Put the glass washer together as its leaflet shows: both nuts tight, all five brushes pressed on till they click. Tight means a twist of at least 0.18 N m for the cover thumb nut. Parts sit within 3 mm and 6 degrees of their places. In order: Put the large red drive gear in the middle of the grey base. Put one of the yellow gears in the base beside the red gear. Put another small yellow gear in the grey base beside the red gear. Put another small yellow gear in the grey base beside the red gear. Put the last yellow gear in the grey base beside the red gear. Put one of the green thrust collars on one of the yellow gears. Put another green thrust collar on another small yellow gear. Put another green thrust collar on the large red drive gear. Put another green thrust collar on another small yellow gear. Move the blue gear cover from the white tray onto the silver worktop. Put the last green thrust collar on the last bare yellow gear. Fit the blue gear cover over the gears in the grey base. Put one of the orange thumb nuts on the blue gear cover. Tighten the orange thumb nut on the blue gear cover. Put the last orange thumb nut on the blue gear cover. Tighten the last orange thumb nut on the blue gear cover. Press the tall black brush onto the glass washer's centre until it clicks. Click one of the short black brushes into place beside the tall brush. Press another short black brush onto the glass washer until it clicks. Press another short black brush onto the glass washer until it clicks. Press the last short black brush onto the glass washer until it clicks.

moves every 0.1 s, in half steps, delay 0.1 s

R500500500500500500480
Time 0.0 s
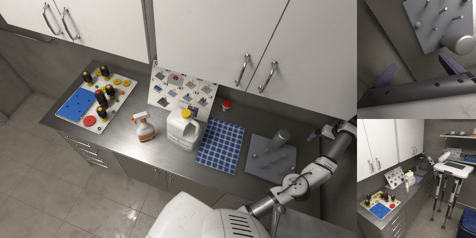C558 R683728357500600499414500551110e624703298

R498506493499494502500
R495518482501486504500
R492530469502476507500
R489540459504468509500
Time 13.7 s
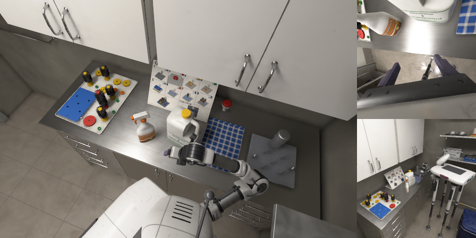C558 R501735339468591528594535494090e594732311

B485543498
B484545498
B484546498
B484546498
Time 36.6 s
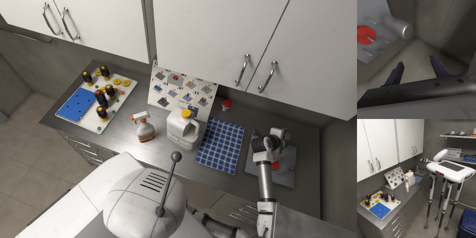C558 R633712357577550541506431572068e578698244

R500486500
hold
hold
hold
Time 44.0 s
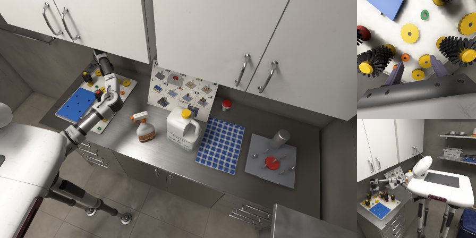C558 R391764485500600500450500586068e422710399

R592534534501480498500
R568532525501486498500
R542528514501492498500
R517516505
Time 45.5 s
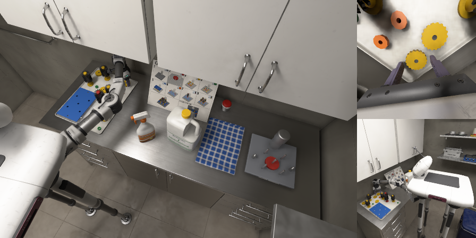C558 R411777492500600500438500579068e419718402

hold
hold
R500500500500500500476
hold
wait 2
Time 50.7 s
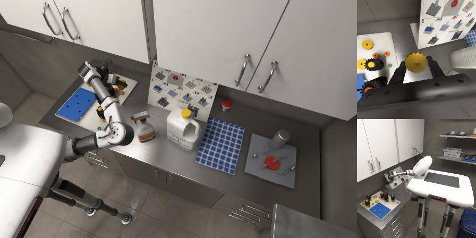C558 R427722437548581534585467458054e447687341

R564480478526530503500
R564480480528528504500e509526455
R565480483528528504500
R565480483528528504500
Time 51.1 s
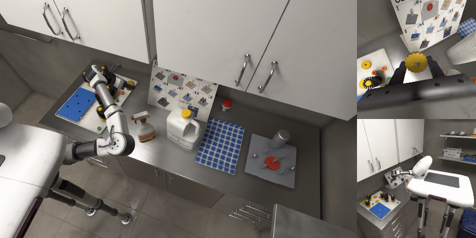C558 R440718433554575538574479436054e449690331

R565478483529526502500
R565480483531526502500
R565480483531526502500e497508458
R565480483530528504500e496504462
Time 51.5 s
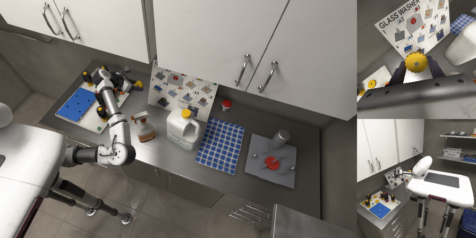C558 R453714429560568542561496421054e450695322

R563480482528526504500
R563482482528526504500
R566482481529526502500
R566480481531528502500
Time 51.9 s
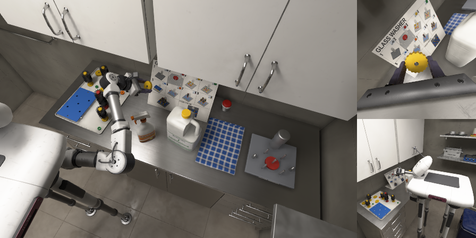C558 R466710426566561544545514412054e450698316

R566478481531528502500
R566480481529528502500
R566480481529526502500
R564482480530526504500
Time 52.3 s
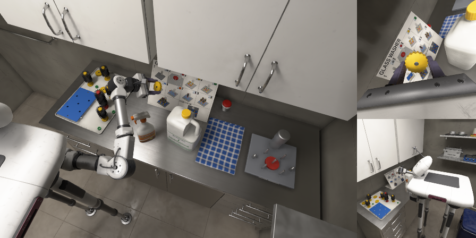C558 R480706423573554542527534410054e450703312

R564480480530526504500
R559482481528526504500
R548484484522520502500
R534490489516514500500
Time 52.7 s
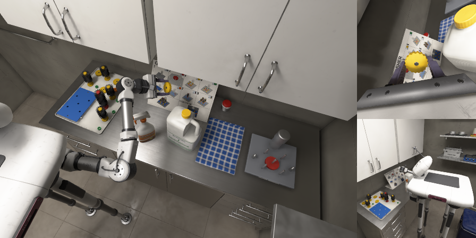C558 R491702419578548539512551415054e451707312

R518494495508508500500
R507498498
hold
hold
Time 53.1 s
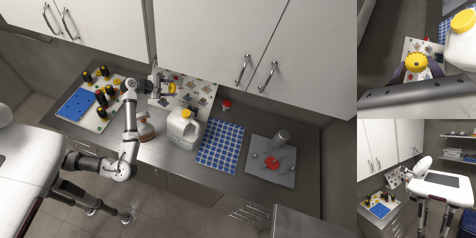C558 R497700417581545537503559419054e451709312

B500499500
B499497500
B499494501
B498490501
B498486502
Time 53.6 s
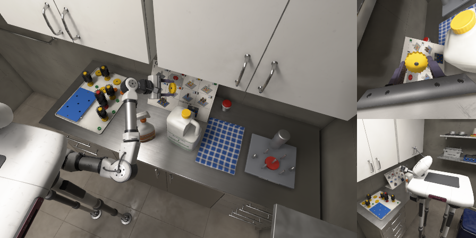C558 R498700417581545537504559419054e452709312

B497483502
B496480503
B495476503
B495473503
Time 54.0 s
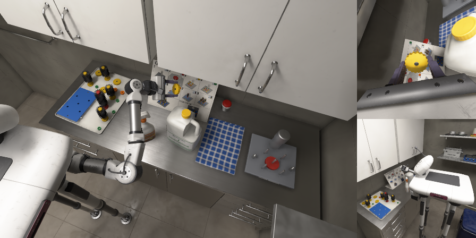C558 R503700416581545537504559419054e458709310

B494470503
B494468504
B493465505
B493463505
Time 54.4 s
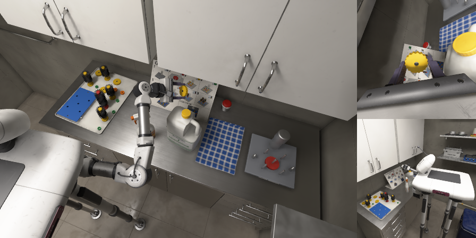C558 R513700413581545538505559419054e469709307

B492460505
B492459505
B492457505
B492455505
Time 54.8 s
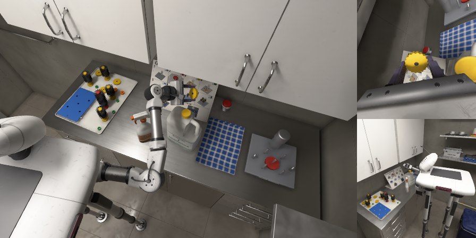C558 R526700409580545539506559419054e483709303

B491453505
B491453506
B491452506
B491452506
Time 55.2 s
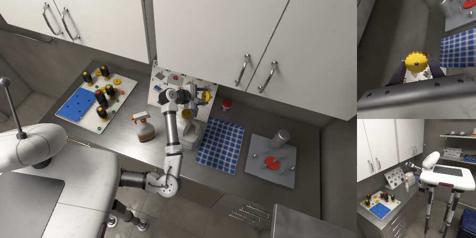C558 R542700405579545540507559419054e501709298

B491451506
B491452506
B491452506
B491452506
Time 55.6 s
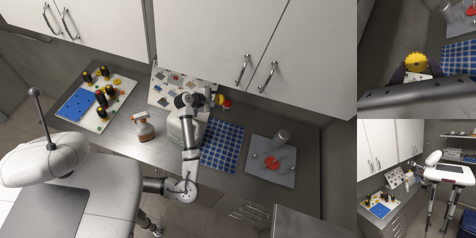C558 R558700402579545542509559420054e519709294

B491453506
B491454505
B491455505
B492457505
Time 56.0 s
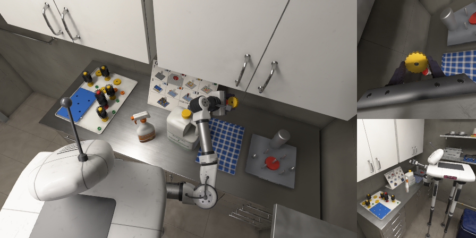C558 R574700398578545543510559420054e537709289

B492459505
B493461505
B493463505
B493465504
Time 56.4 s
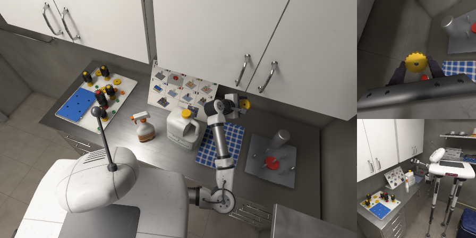C558 R589700395577545544511559420054e553709286

B493468504
B494471504
B495474503
B496477502
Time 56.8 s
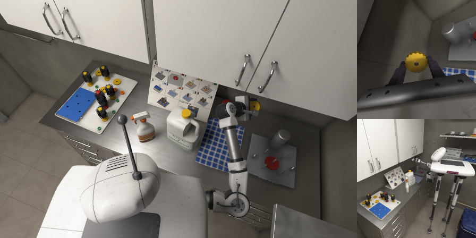C558 R600700393577545545512559420054e565709283

B497480502
B497483502
B497487502
B498490502
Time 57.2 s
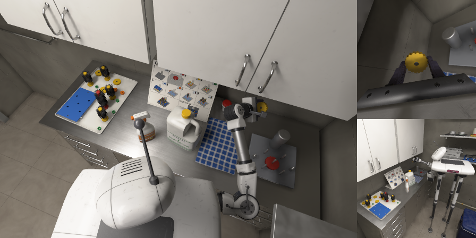C558 R607700392577545545513559420054e573709282

B499494501
hold
hold
hold
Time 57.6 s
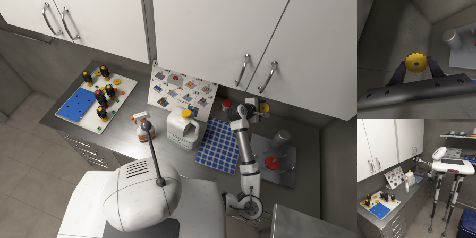C558 R610701392576545546513559420054e576709281

hold
hold
R506520500498504508500
R512544501497508518500
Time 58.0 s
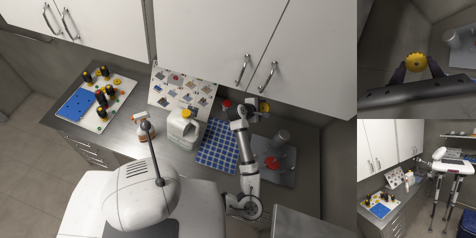C558 R609700391577545546513559420054e576709281

R520568502496512528500
R523578500495516534500
R524582496494518536500
R521580493495520534500
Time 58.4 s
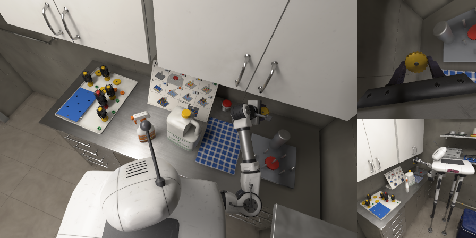C558 R613712392571559538497557418054e576713285

R520578489495522534500
R518572486495524532500
R517568482497526532500
R516564480498526531500
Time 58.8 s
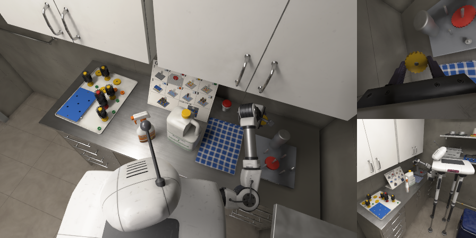C558 R617728390560576526471550419054e577718291

R515560477498528529500
R515556477496530528500
R513550475497530526500
R514546473499530527500
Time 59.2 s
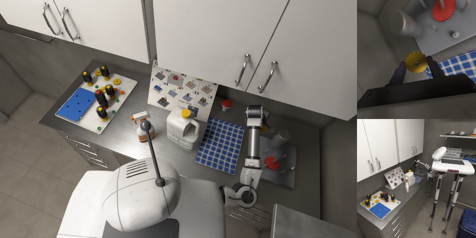C558 R620740385547587514446541426054e577722294

R512540472499532525500e500502508
R512536472500534523500e500488500
R512532472500534521500e501478496
R514526473500534521500e501476498
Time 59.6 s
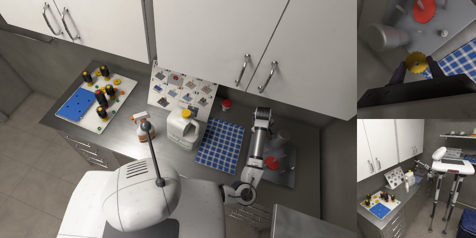C558 R623749380533594504425529441054e576723296

R514522473501534519500e501486504
R515518475501536519500e498496506
R516516473503536518500
R516512473504536516500e501494502
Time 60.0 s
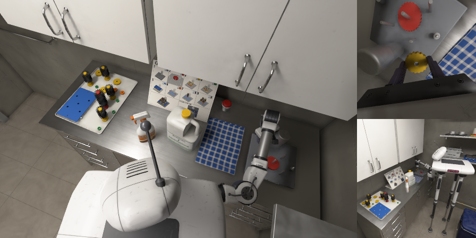C558 R625753375522598499411519458054e576720296

R515506475504536514500
R517500476503538513500
R519498478504538514500
R520494479505538512500
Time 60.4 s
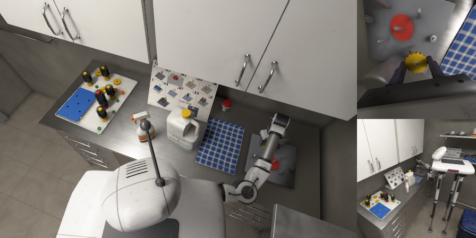C558 R629755369509600497401508487054e576719297

R518494480506534510500
R516498486504528507500
R511516491503518505500
R505530495501510502500e502508494
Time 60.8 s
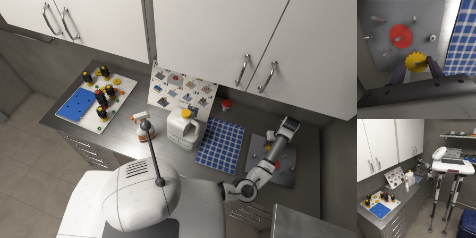C558 R633754365501600499401501511054e576719298

R501526498
hold
R500500500
hold
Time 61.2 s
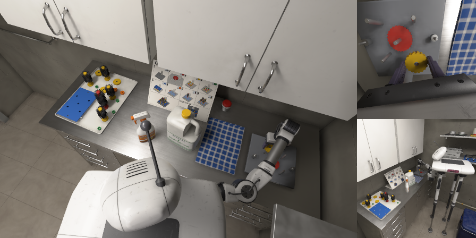C558 R633758365500600500401500515054e576720297

hold
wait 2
R502508501
R502520501
R502530501
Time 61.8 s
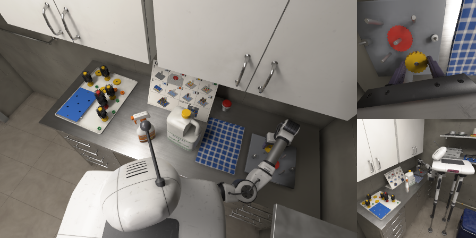C558 R634759365500600500401500515054e576720297

R500538500
R500552500
R500564500
R501562498
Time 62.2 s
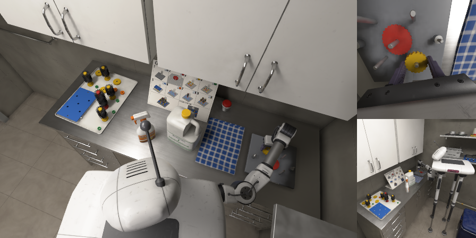C558 R634768365500600500401500515054e576724297

R501548498
R501526498
R501510498500502500500
hold
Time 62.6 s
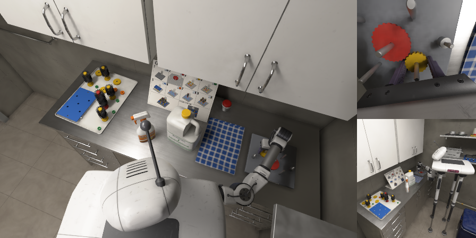C558 R634776365500600500401500515054e576729296

hold
R500500500
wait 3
R500500500500500500511
hold
R501500498
hold
hold
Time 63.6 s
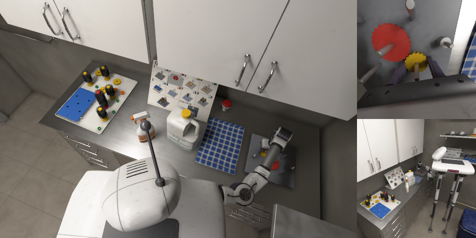C558 R634776365500600500401500516060e576729296

hold
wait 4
R499470498502500501503
R495440495503498503500
R488414497505496505500
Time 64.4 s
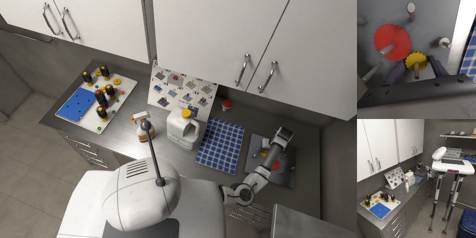C558 R634773365500600501401499516067e576729296

R479410507507494506500
R464424532503486505500
R448446554499478504500
R426466573497470503500e499452535
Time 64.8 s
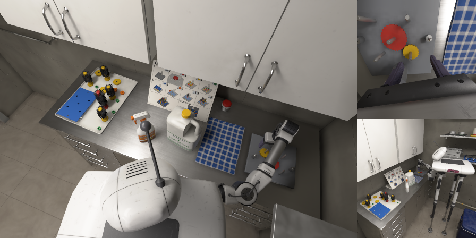C558 R628757368496600503400496508068e577721296

R414476576495466503500e495448532
R406480576493464502500e492444537
R404486575495464503500e491454545
R404486575495464503500e487456546
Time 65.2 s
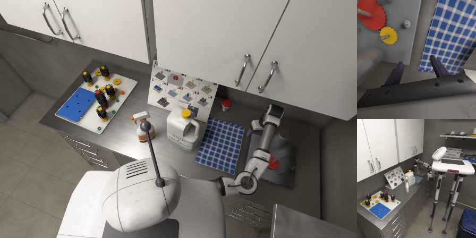C558 R611752383494600498401494485068e575712303

R405488573495464505500e484470556
R406486576495464505500e478466562
R406486576495464503500e475468566
R407484574495464503500e474480572
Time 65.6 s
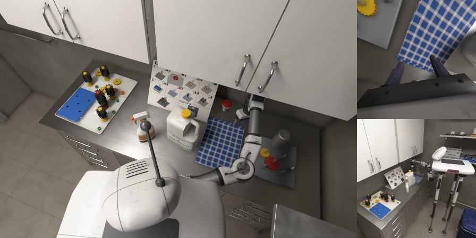C558 R592749398493599492408490461068e572704314

R403486571495464503500e469480572
R402488568497466503500e466474569
R399490565499468502500
R395490558501470502500
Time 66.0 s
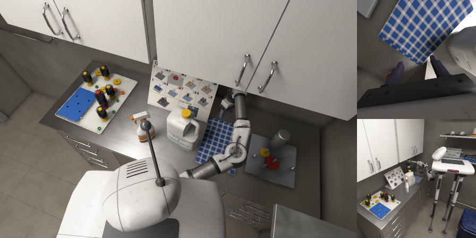C558 R572746412494599487421487440068e566699328

R390492550505470504500
R386494543508474502500
R383496538510476503500
R382496536510476503500
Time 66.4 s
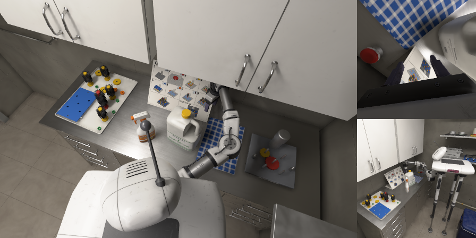C558 R549745421495599490434489426068e561697337

R388498535512478503500
R409498529510482503500
R434498519506488502500
R464500509504492501500
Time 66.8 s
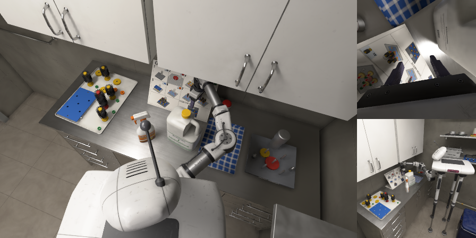C558 R529745427494600495446493416068e557697343

hold
R500500500
hold
hold
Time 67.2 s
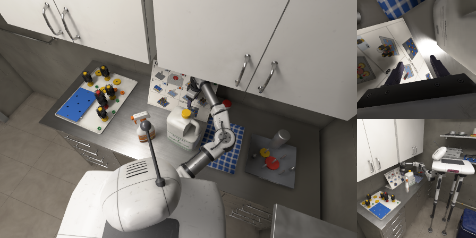C558 R526745428494600497448494415068e556697344

Re498492499
Re493472496
Re487454494
Re483446493
Re483450495
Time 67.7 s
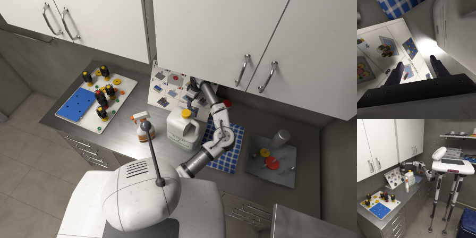C558 R526745428494600496448494415068e554692343

hold
hold
hold
hold
